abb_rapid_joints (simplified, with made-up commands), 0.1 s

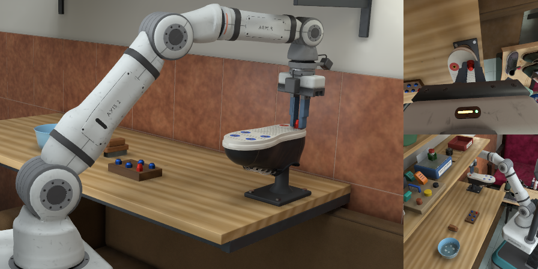R joints 3 34 60 0 86 165, 687 -33 190, 0 0 -100, 20 -98 0, 16. Torso joints 321. Base. Camera -330 -1206 478, 52 83 -21, 85 -52 4
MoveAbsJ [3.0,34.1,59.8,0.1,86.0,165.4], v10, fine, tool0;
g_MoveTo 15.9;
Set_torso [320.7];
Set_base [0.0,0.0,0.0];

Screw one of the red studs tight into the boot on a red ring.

MoveAbsJ [2.9,34.4,59.4,-0.3,86.5,156.6], v20, fine, tool0;
g_MoveTo 30.9;
